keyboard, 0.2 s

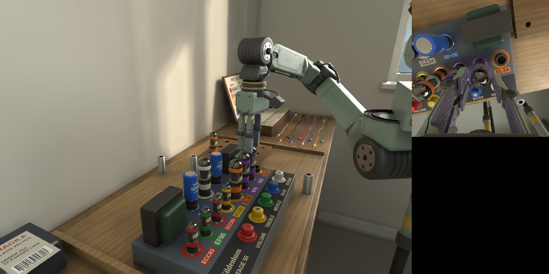R 125 251 682, 0 100 0, 68 0 73, 40. Base. Camera 432, 0 32 95, 100 1 0

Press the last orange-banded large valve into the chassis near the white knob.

> a4 r30 w15 z8
